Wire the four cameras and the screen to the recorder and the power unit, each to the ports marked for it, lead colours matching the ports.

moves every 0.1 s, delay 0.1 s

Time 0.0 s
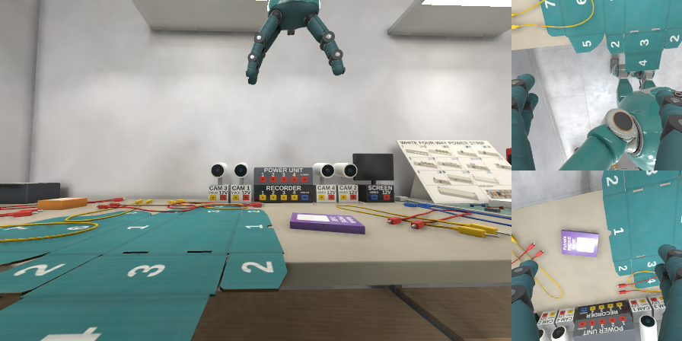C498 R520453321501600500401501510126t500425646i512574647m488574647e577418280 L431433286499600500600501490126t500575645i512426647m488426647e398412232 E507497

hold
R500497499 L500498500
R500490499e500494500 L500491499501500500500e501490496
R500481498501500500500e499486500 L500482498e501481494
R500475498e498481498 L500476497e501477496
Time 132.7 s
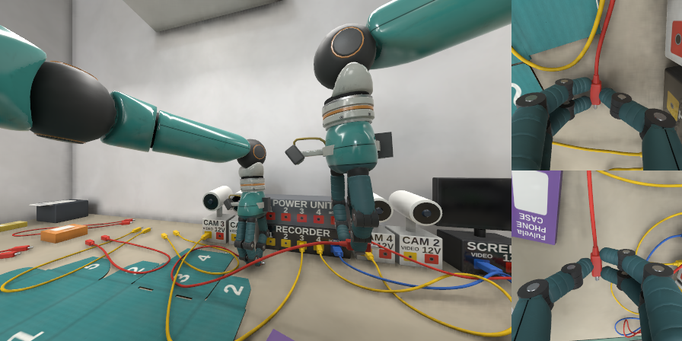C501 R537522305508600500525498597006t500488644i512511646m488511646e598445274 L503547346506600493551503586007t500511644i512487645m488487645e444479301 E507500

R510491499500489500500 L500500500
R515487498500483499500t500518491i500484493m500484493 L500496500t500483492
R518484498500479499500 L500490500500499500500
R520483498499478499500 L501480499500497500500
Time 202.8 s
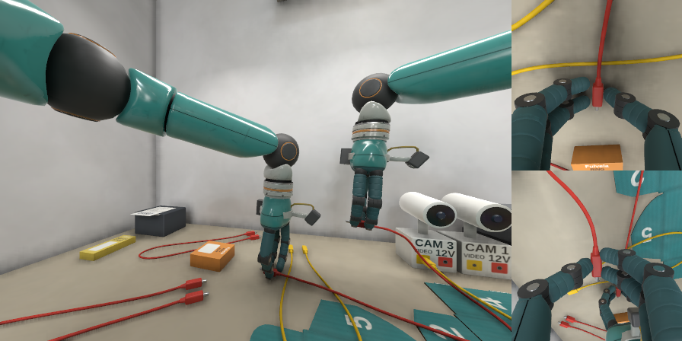C501 R554523330492600501458497409006t500488644i512511646m488511646e608464273 L512547336494600506457503410012t500515645i512486646m488487647e451471300 E507500

R495490495501511501500 Lt500495500i500504500m500506499
R492485492501517501500 L499497500t500501500i500504500m500501499
R491482490501521501500 L499491500t500495498i500503499m500505498
R491480490500522501500 L498481500500502500500t500487494i500508496m500511495
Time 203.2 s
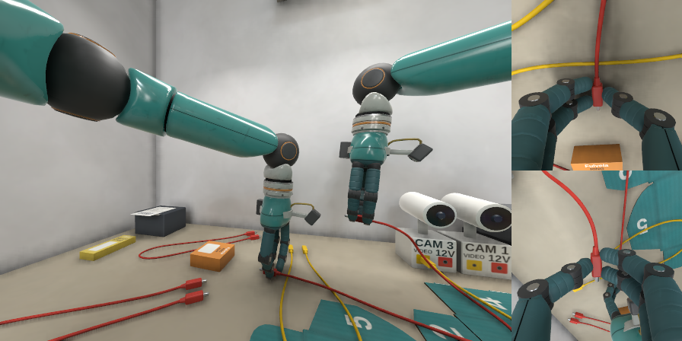C501 R552519328491600503444498417006t500488644i512511646m488511646e609462272 L512547336494600506457503410009t500514646i512487647m488489647e450471300 E507500

R491481490500521500500 L496473499500505500500t500479490i500513494m500516493
R490481489500522500500 L491463497500512500500t500479489i500515493m500517492
R490481489501522501500 L485456495500519501500t500482491i500513494m500515493e479472497
R490481490501522501500e498484497 L480454494500524501500t500486494i500510496m500512495e475470495
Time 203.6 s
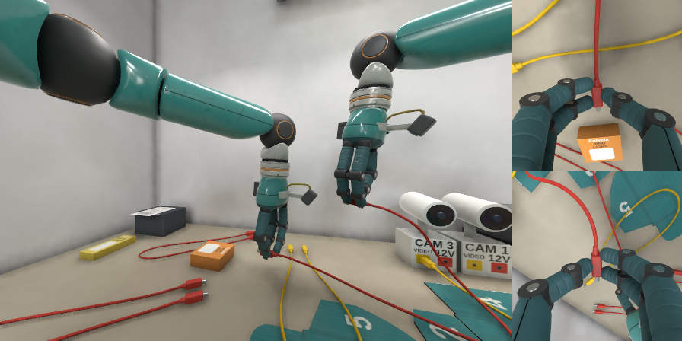C501 R547509322493599508417498444006t500488644i512511646m488511646e609456271 L509533335495600507445503417006t500512645i512488646m488490647e444461299 E507500

R491481490500522500500 L476455493500528501500
R491480490500522500500 L474456492500531501500
R490482490500522500500 L473458491500533502500
R490481490501522500500 L472459491501534502500t500484492i500512494m500514494
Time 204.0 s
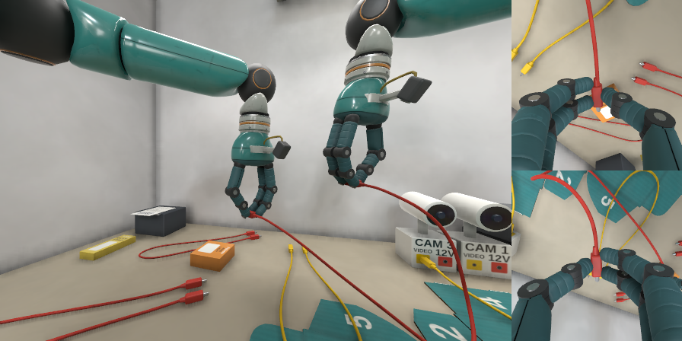C501 R543501318495599511403498474006t500488644i512511646m488511646e607449270 L498513331496599510414502448007t500513645i512488646m488490647e430451295 E507500

R490481490501521500500 L472461491501534501500t500482491i500514494m500515493
R490481490500522500500 L472464492500534501500t500480490i500515493m500517492e469484485
R490482490500522499500 L473465492501534501500
R492485492500518499500i500485493e490484499 L477472493501528501500
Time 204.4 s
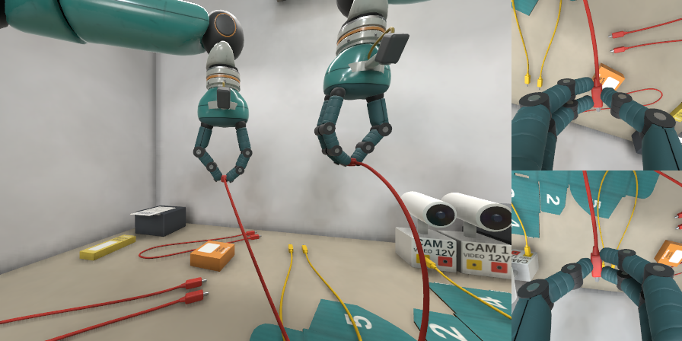C501 R539492314500599513400499508006t500488644i512511646m488511646e603443270 L486496327501599513400501498006t500512645i512488646m488490647e416444289 E507500

R495489494500513500500 L483479495500521500500
R497494497500507500500 L492490498500511500500t500483492i500513495m500515494
R500498499500502500500 Lt500487494i500511496m500512495
L500500500
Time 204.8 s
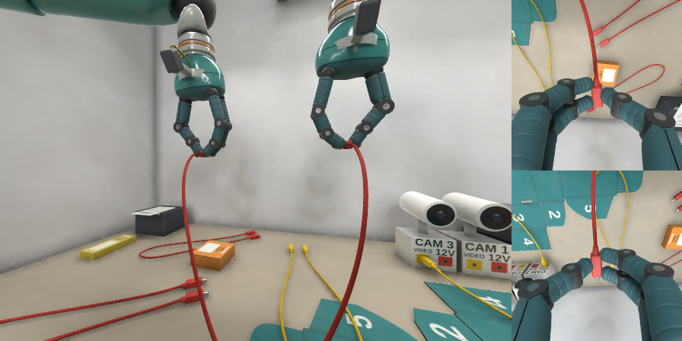C501 R537488312503599513403500524006t500488644i512511646m488511646e601440270 L480488325504599514403501524006t500512645i512488646m488490647e411443286 E507500

hold
Lt500486494
hold
hold
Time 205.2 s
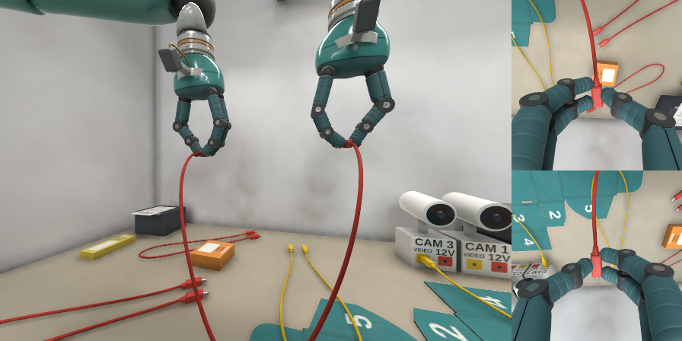C501 R537488311503599513403500524006t500488644i512511646m488511646e601439270 L480488325504599514403500524007t500512645i512488646m488490647e411443286 E507500

hold
hold
hold
hold
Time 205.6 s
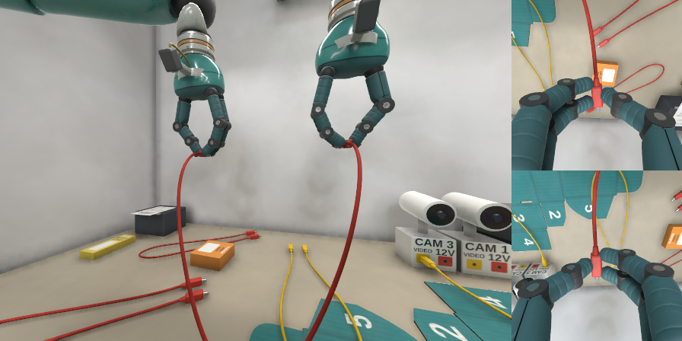C501 R537488311503599513403500524006t500488644i512511646m488511646e601439270 L480488325504599514403500524007t500513645i512488646m488490647e411443286 E507500

hold
hold
hold
hold
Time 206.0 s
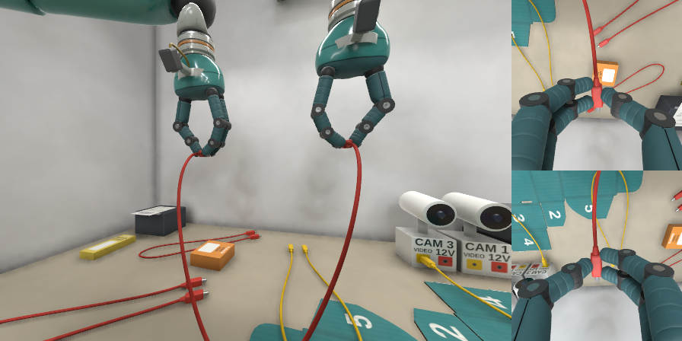C501 R537488311503599513403500524006t500488644i512511646m488511646e601439270 L480488325504599514403500524007t500513645i512488646m488490647e411443286 E507500

hold
B499499500
B492495500
R500500500 B480488500
B468481501
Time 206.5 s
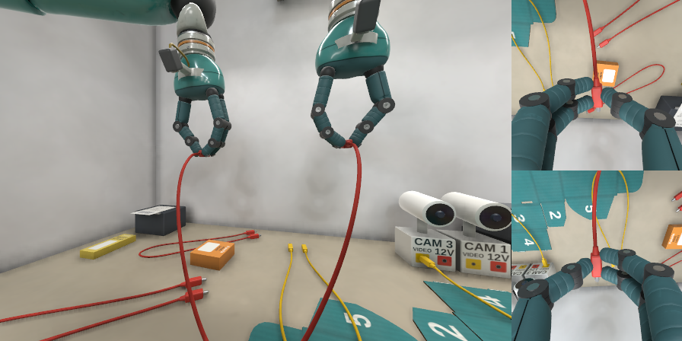C501 R537488312503599513403500524006t500488644i512511646m488511646e602439267 L480488325504599513403501524007t500513645i512488646m488490647e412443283 E507500

B462477501
L502498496 B464478501
B474484500
R498503505500500500500 B488493500
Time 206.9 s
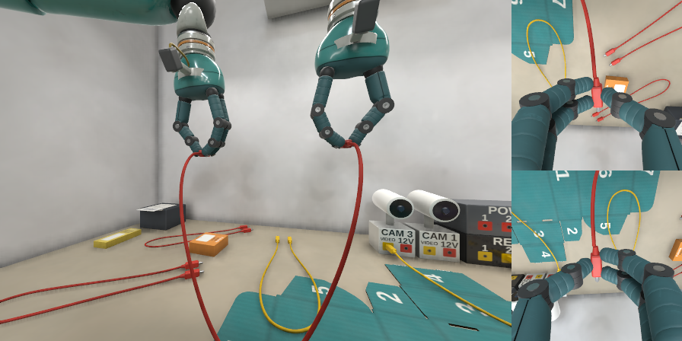C500 R537488312503599514403499524006t500488644i512511646m488511646e601440271 L480488325503599514403500524007t500513645i512488646m488490647e411443287 E507500

R498502505 B497496500
B496490500
B490481500
B484475499
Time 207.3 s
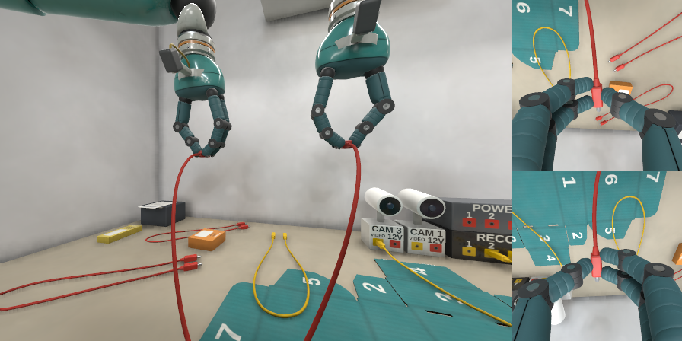C501 R537488312503599513403500524006t500488644i512511646m488511646e602439269 L480489325504599513403501523007t500513645i512488646m488490647e412443285 E507500

B482471499
B483472499
B485476500
B489482500
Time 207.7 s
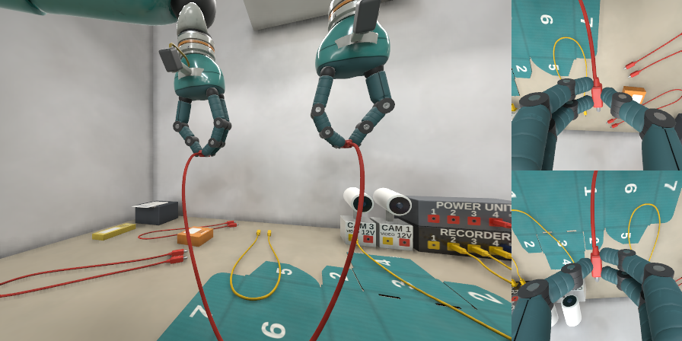C501 R537488312503599514403499524006t500488644i512511646m488511646e602440269 L480488325503599514403500524007t500513645i512488646m488490647e412443285 E507500

B494490500
hold
B500497500
B500491500
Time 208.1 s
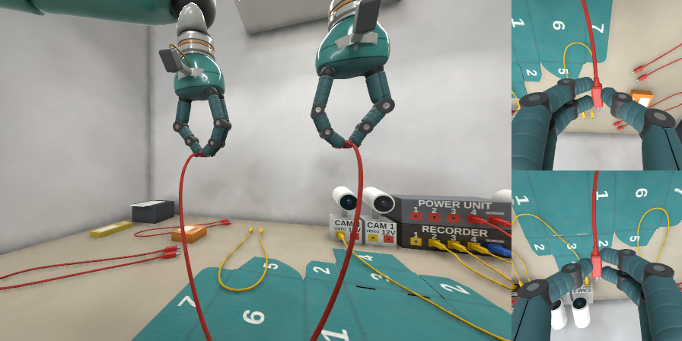C501 R537488312503599514403499524006t500488644i512511646m488511646e602440270 L480488325503599514403500524007t500513645i512488646m488490647e411443286 E507500

B498485500
B497480499
B497476499
B496473500
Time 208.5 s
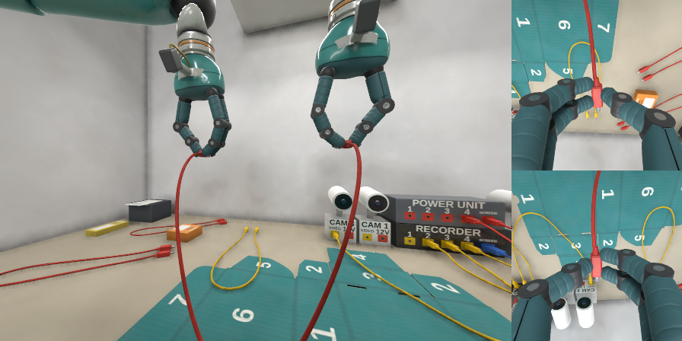C501 R537488312503599514403499524006t500488644i512511646m488511646e603440269 L480488325504599514403500524007t500513645i512488646m488490647e412443286 E507500

B496470500
B496467499
Li500512495m500511496 B496465499
B495464500
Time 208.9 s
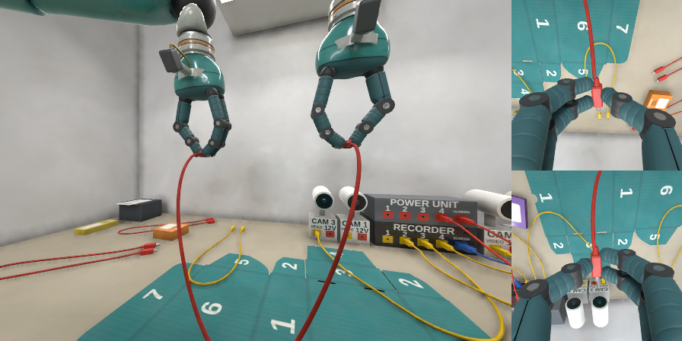C501 R537488312503599514403499524006t500488644i512511646m488511646e603440269 L480488325504599514403500524007t500513645i512488646m488490647e413443286 E507500

B495464500
B495465499
B496466499
B496467499
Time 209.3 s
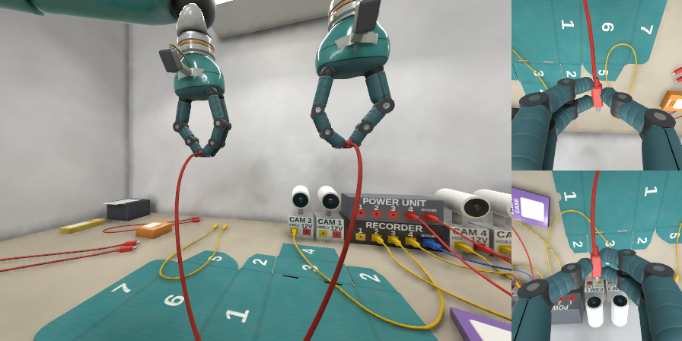C501 R537488312503599514403499524006t500488644i512511646m488511646e601440270 L480488325504599514403500524007t500513645i512488646m488490647e411443286 E507500

B496470500
R499500500 B496472500
B497476500
B498480499
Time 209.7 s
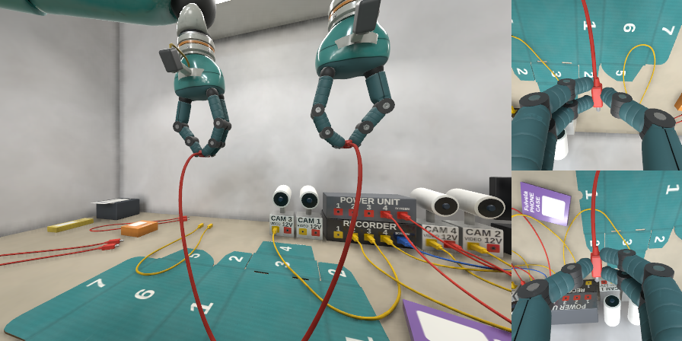C501 R537488312503599514403499524006t500488644i512511646m488511646e602440269 L480488325503599514403500524007t500513645i512488646m488490647e412443286 E507500

B498485499
B499489500
B499494500
B500497500
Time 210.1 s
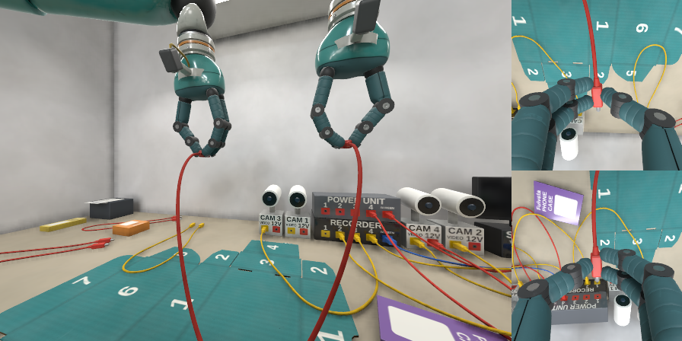C501 R537488312503599514403499524006t500488644i512511646m488511646e601440270 L480488325503599514403500524007t500513645i512488646m488490647e411443286 E507500

B502494500
B505486500
B508478500
B510472499
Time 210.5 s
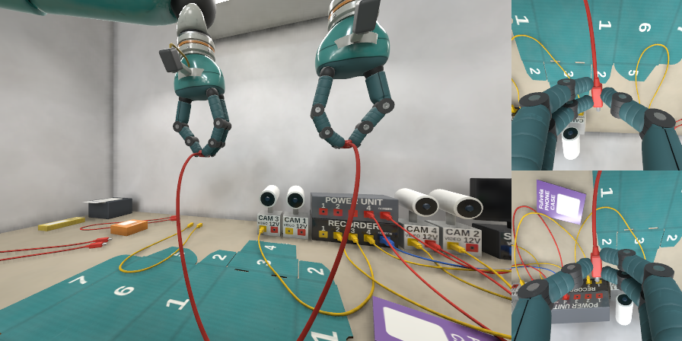C501 R537488312503599514403500524006t500488644i512511646m488511646e602440270 L480488325504599514403501524007t500513645i512488646m488490647e412443286 E507500

B510469499
B510469499
B510472500
B509476500
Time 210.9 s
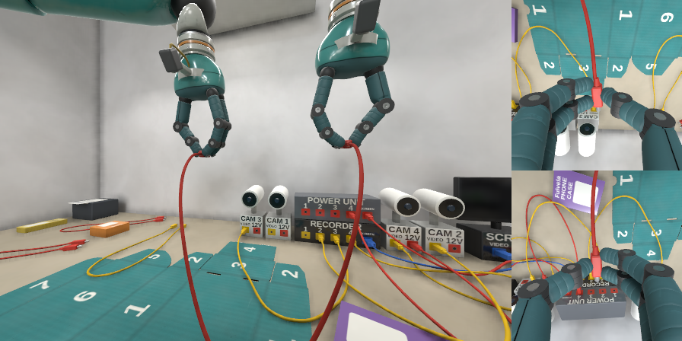C501 R537488312503599514403499524006t500488644i512511646m488511646e603440270 L480488325504599514403500524007t500513645i512488646m488490647e412443286 E507500

B506482500
B504490500
B503496500
B507493500
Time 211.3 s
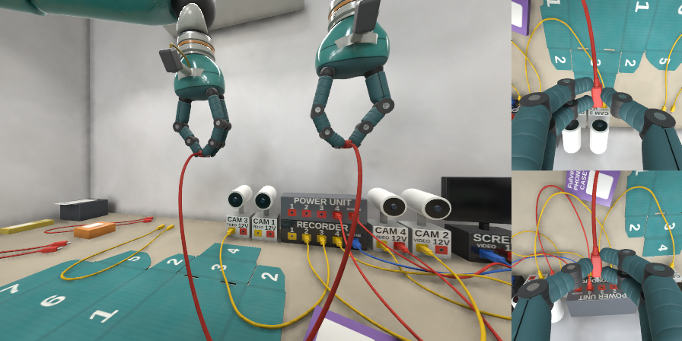C501 R537488312502599514403499524006t500488644i512511646m488511646e601440270 L480488325503599514403500524007t500513645i512488646m488490647e411443286 E507500

B515485499
B521479499
B521479499
Rt500518492i500484493m500485494 B516485500
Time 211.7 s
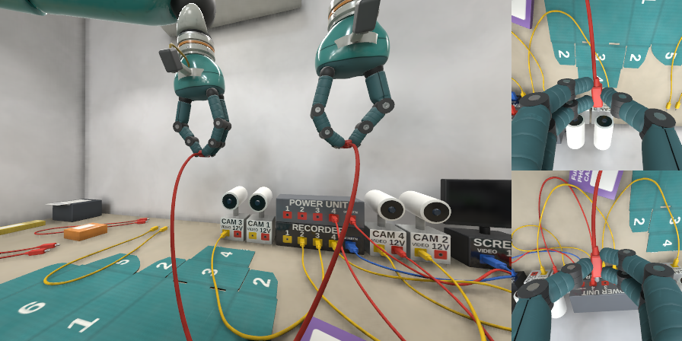C501 R537488312503599514403500524006t500488644i512511646m488511646e602440270 L480488325504599514403500524007t500513645i512488646m488490647e411443286 E507500

hold
hold
hold
hold
